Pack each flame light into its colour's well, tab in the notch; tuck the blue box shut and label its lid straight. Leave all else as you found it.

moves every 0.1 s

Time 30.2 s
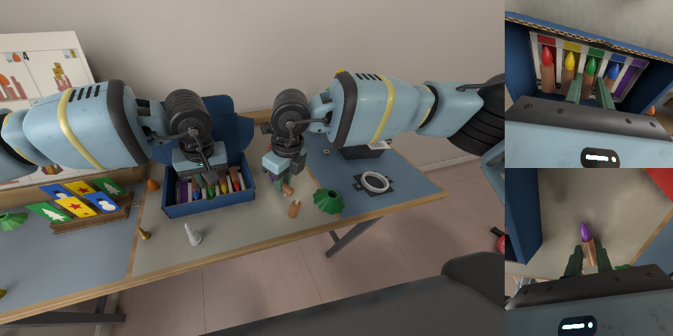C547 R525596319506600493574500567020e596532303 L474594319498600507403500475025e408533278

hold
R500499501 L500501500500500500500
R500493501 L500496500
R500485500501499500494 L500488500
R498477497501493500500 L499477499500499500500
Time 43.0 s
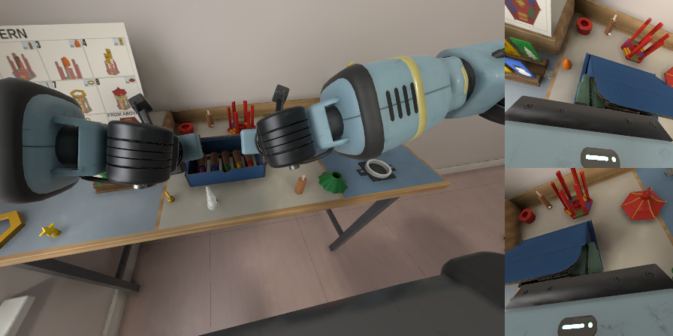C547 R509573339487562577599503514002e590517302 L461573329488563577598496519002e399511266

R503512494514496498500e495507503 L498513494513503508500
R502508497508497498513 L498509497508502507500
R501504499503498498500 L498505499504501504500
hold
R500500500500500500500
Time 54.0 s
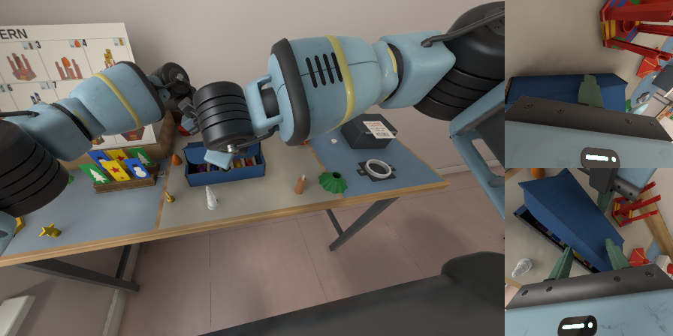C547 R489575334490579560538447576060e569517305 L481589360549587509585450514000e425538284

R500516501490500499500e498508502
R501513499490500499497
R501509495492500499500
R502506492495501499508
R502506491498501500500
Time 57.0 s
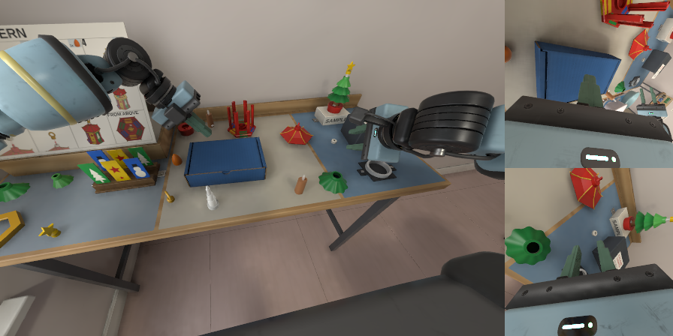C547 R575572341498568573513428568031e642532262 L473572347556582509581443514000e404531275

R555499507509497495500
R554500506509497494500
R552501504509497494500
R541502503507498496500
R527502502504499498500
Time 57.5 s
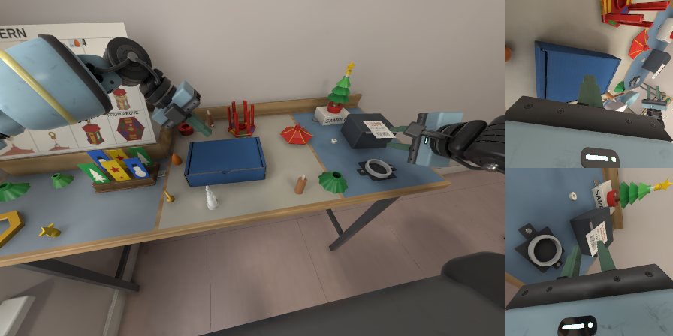C547 R603572343500556583502417556031e650544237 L473572347556582510581443514000e404531275

R514501502502499498500
R505500501
R501500500501500500500
hold
hold
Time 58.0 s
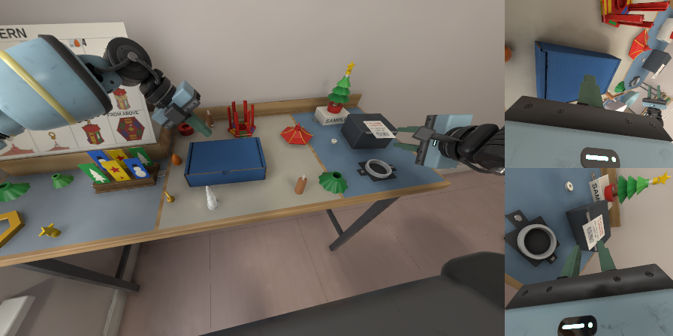C547 R607573344500554584500416554031e651545234 L473572347556582509581443514000e404531275

hold
R500504504500500500497
R500509509
R500512514
R499512517
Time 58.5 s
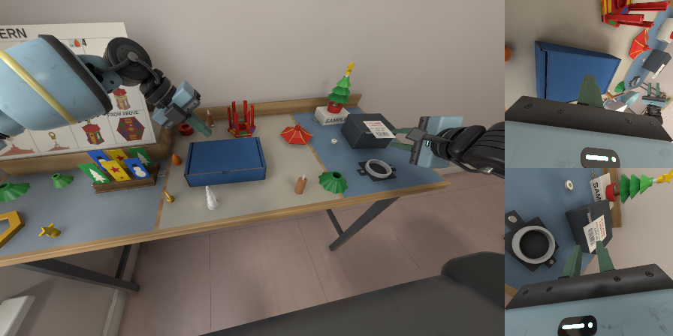C547 R607576347500554584500416554028e650544237 L473572347556582509581443514000e404531275

R499508516
R500503515
R500502511
R500501507
R500500503
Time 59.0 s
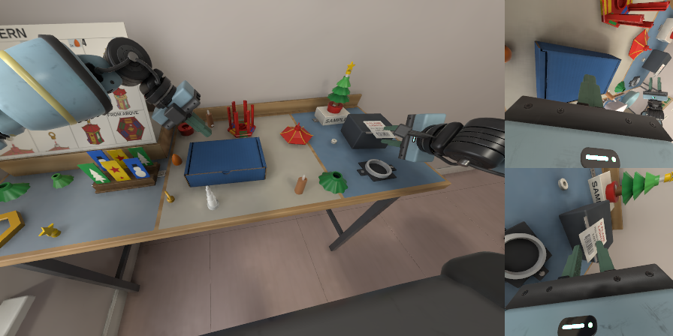C547 R607578354500554584500416554028e649542244 L473572347556582509581443514000e404531275

R500500501
R500500500500500500473
hold
hold
hold
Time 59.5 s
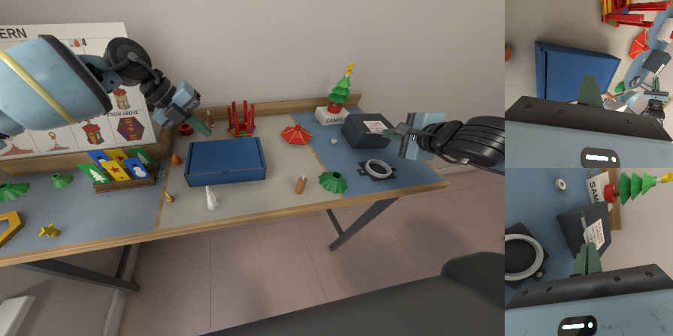C547 R607577355500553585499415553000e649542244 L473572347556582510581443514000e404531275

R500505498
R500502498
R500497498
R500489498
R500480499
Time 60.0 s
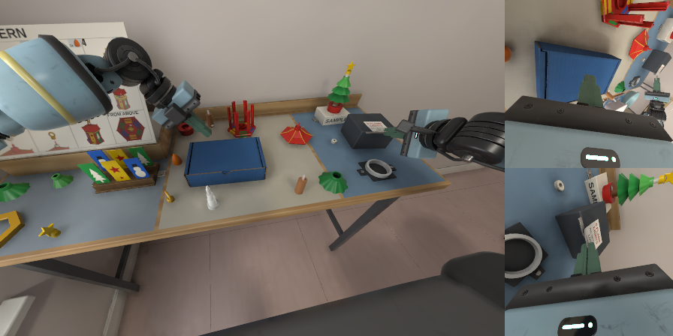C547 R607575354500554584499416554000e649542244 L473572347556582509581443514000e404531275

R498476500
R494474500
R481476497
R467481495500499500500
R455487493
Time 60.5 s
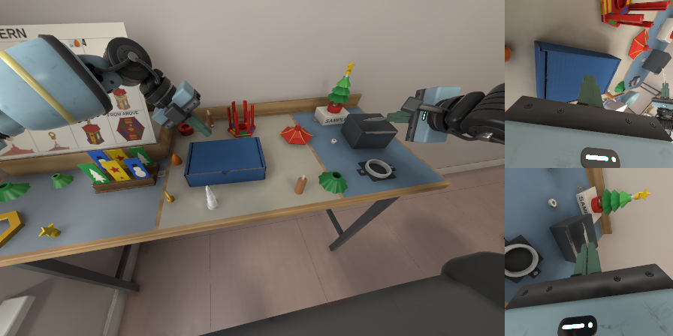C547 R599562353499554584499416554000e648539248 L473572347556582509581443514000e404531275

R449491492501499500500e488485530
R447495492501498499500e485483533
R446498492e482482537
R446501492500499500500e478482539
R446502492500499500500e472481541
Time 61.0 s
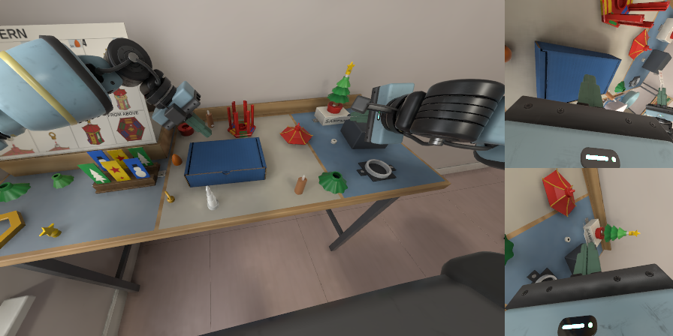C547 R569560349498553585498415553000e639530267 L473572347556582509581443514000e404531275

R447504492500498500500e468483540
R447506491
R447506491499498500500
R446505492
R446505491499499500500e451488534
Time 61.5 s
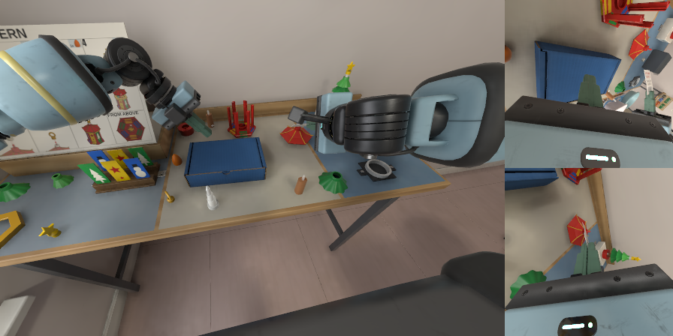C547 R539562345495554584496416554000e618523290 L473572347556582509581443514000e404531275

R446504491499498500500e448488529
R447503491
R447503491499498500500
R446504491498498500500
R447504492e446498513
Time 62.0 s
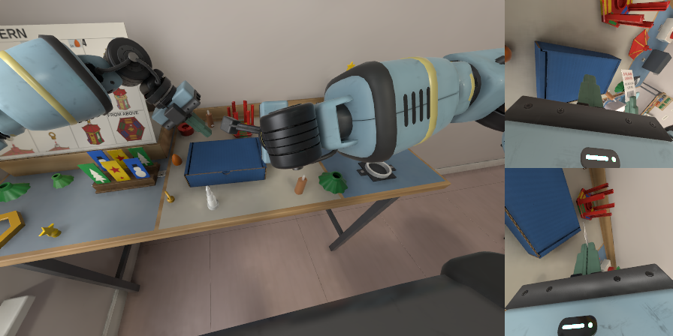C547 R509564340493556583494417555000e588520303 L473572347556582509581443514000e404531275

R447504492499498500500e446497508
R450504491499498500500
R462504493499498501500
R475503496499499501500
R488501499
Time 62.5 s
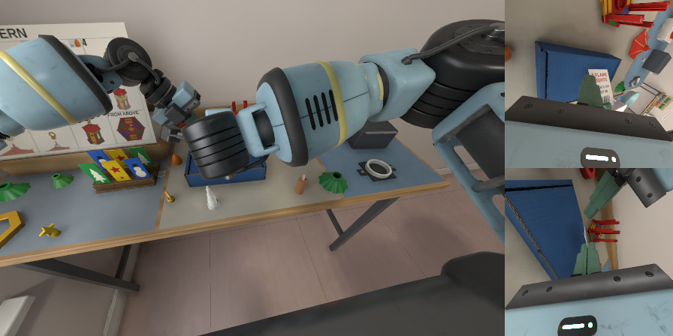C547 R486566337491557582494418557000e565520306 L473572347556582509581443514000e404531275

R495500499
R498500500500499500500
hold
hold
hold
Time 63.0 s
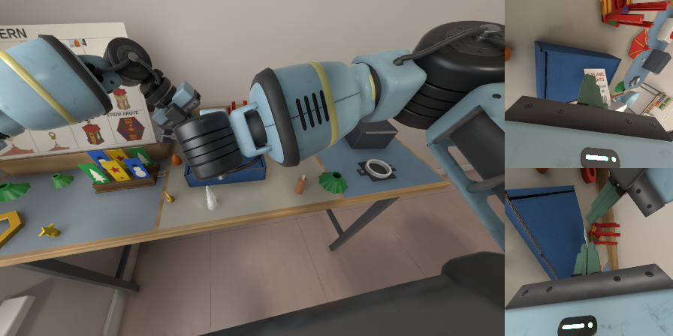C547 R484566337490557581493418557000e564520306 L473572347556582509581443514000e404531275

R502504500
R504509501 L501501500
R505515501 L505503500500501500500
R506518501 L512505500500502500500
R504518499 L520508501500502500500
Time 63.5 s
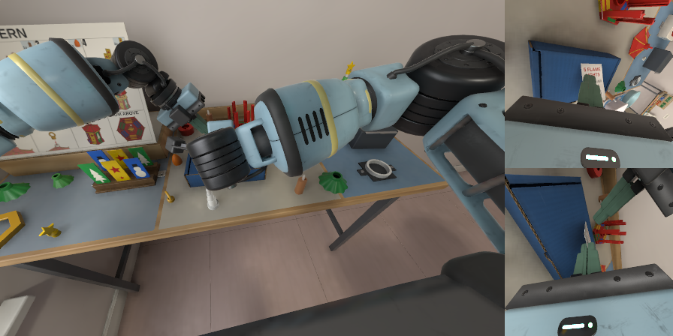C547 R487573337490557581493418557000e566524307 L477574347557582509581443512000e406532276

R502517496 L525511501500503500500
R501516494 L523514500
R501515494 L519514500500501500500
R501512496 L513512501
R500508498 L507510501
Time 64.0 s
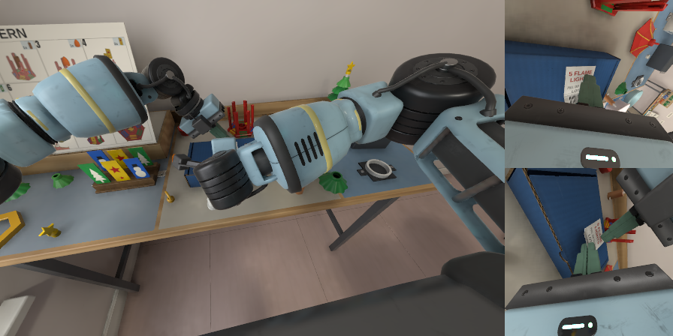C547 R487581335490557582493418557000e565529308 L487581347557582507581443510000e413535280

R500504499 L503509500
R500501499499500500514 L501508500e500501500
R500499499499500500500 L500505500e500499500
R500496499
R501499492
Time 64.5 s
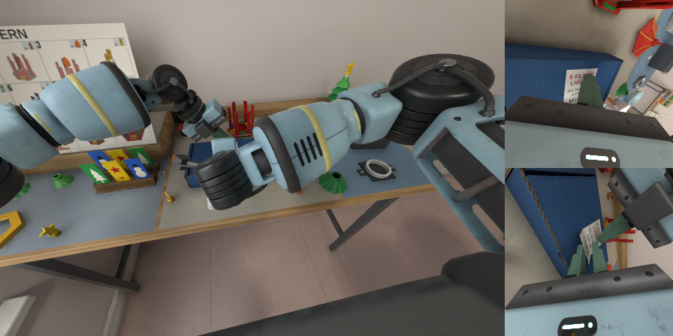C547 R487581334490557582493418557014e565529308 L488583347557582507581443510000e413536280

R502499485
R502498481
R503498482500500500526e496494499 L500502501
R507496488e503492500 L500498500
R513493496e511495501 L500493497
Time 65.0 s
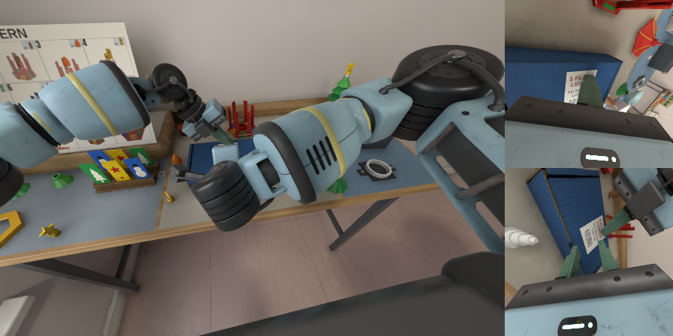C547 R490578326490557582493418556039e564526307 L488582347557582507581443510000e414536280

R522491498e522493499 L501494490
R528486499 L502498485
R530482498 L501505488
R529482498 L501506495
R523487499 L500502497
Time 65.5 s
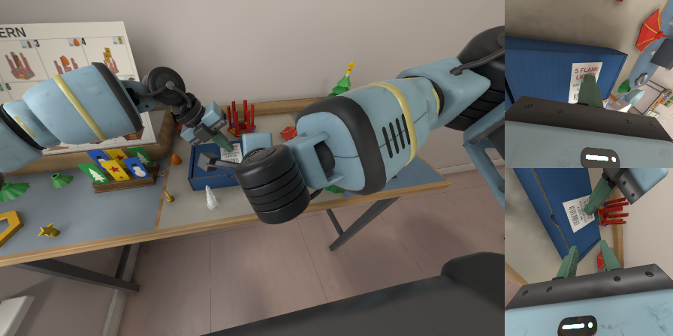C547 R504570325490557581493418557040e579521305 L488582342557582507581443510000e409535278

R515492500 L500494496
R507495500 L501494490
L502498485
L502505489
L501508495
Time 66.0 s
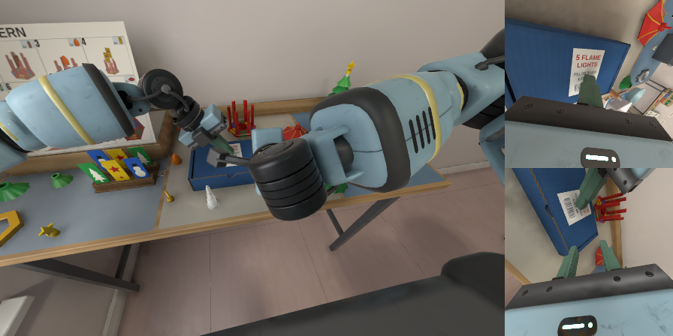C547 R507568324490557581493418557040e584520304 L489582337557582507581443510000e406533277

L500502497
L500494496
L501494490
L502499485
L501505488
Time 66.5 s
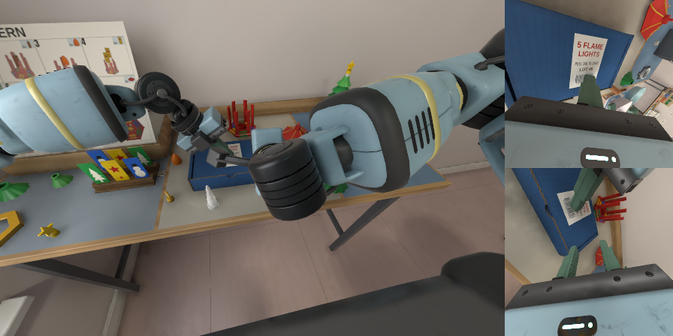C547 R507568324490557581493418557040e584520304 L490581332557582507581443510000e403533275

L501508495
L500503499
L500495500500500500540e500494499
L497487500
L493482501
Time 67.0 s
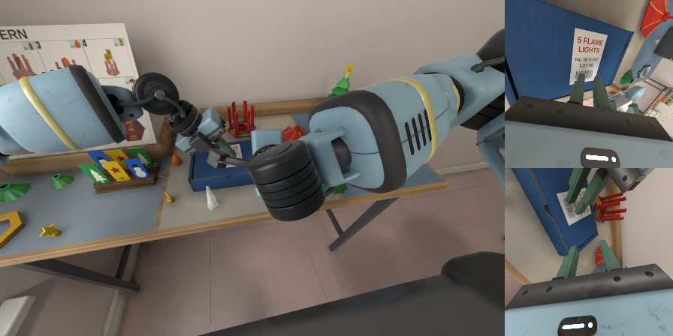C547 R507569325490557581493418557040e584520304 L489579331557582507581443510023e402532274

L484479504
L475477505
L470478505
L470479506
L476483505
